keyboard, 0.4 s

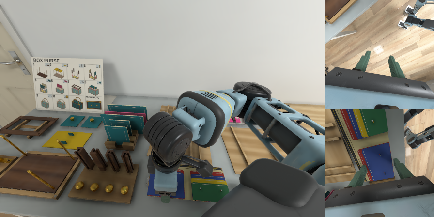R 11 390 149, 1 100 0, -8 0 -100, 75. L -423 255 -71, 0 100 0, 65 0 -76, 52. Base. Camera 467, 0 62 78, 100 0 0

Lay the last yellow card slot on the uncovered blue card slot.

R> d21 r24 w47 e1 x10
